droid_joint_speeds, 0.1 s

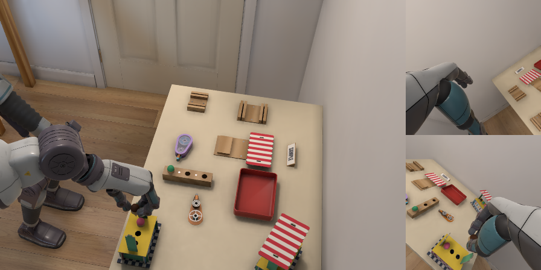R joints 97 80 -69 118 73 -58 25, 665 -391 1003, 0 0 -100, 96 27 0, 12, tips 21 41 154, 30 73 155, 6 73 155. L joints 101 53 -32 109 64 -108 37, 705 332 1264, 0 0 -100, -100 0 0, 119, tips 22 14 152, 30 -130 154, 6 -130 154. Torso joints 431. Base. Camera 940 -886 1885, -15 64 -76, 97 25 2

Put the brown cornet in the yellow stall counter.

[-0.11, 0.06, -0.04, -0.03, -0.03, 0.15, -0.06, 1.00, 0.000, 0.000, 0.000, 0.000, 0.000, 0.000, 0.000, 0.000, 0.000, 0.00, 0.00, 0.00, 0.00, 0.00, 0.00, 0.00, 0.00, 0.000, 0.000, 0.000, 0.000, 0.000, 0.000, 0.000, 0.000, 0.000, 0.000, 0.000, 0.000, 0.00]
